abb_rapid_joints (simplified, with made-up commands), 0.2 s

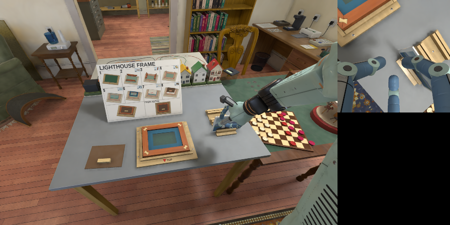R joints 27 7 121 46 39 4, 430 -113 161, 38 24 -89, 43 -90 -6, 29, tips 0 -23 146, 19 12 146, -20 11 146. Torso joints 260. Base. Camera 53 197 659, 69 -11 -72, -17 -99 0
MoveAbsJ [27.1,7.3,120.6,45.9,38.8,3.8], v10, fine, tool0;
g_MoveTo 29.5;
Set_thumb [0.0,-22.8,146.4];
Set_index [19.3,11.7,146.1];
Set_middle [-19.8,11.3,146.5];
Set_torso [259.7];
Set_base [0.0,0.0,0.0];

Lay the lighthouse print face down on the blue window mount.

MoveAbsJ [26.6,13.2,107.5,28.3,47.2,18.3], v400, fine, tool0;
Set_thumb [0.0,-22.8,147.2];
Set_index [19.5,11.9,146.2];
Set_middle [-19.7,11.4,146.2];
Set_base [0.1,0.0,0.0];
